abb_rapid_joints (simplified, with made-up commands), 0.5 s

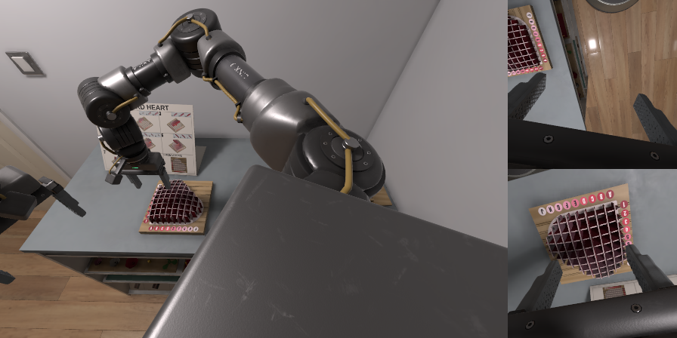R joints 100 38 -114 100 -71 4 -142, 527 -299 208, 1 0 -100, 92 40 1, 80. L joints 135 -11 -121 95 -44 40 -160, 453 -55 394, 0 0 -100, 0 100 0, 110. Torso joints 858. Base. Head -66 49. Camera 81 -71 731, 27 -60 -75, -91 -41 0
T_ROB_R: MoveAbsJ [100.3,37.9,-114.4,100.4,-70.8,4.3,-142.0], v10, fine, tool0;
T_ROB_R: g_MoveTo 80.1;
T_ROB_L: MoveAbsJ [134.5,-11.3,-121.4,94.9,-44.5,40.1,-159.5], v10, fine, tool0;
T_ROB_L: g_MoveTo 110.0;
Set_torso [857.8];
Set_base [0.0,0.0,0.0];
Set_head [-65.5,49.0];

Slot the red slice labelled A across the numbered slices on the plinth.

T_ROB_R: MoveAbsJ [102.4,39.2,-115.8,106.0,-70.2,4.3,-138.1], v50, fine, tool0;
T_ROB_L: MoveAbsJ [134.6,-11.4,-121.4,94.9,-44.5,40.1,-159.5], v10, fine, tool0;
Set_base [-0.1,0.0,0.0];
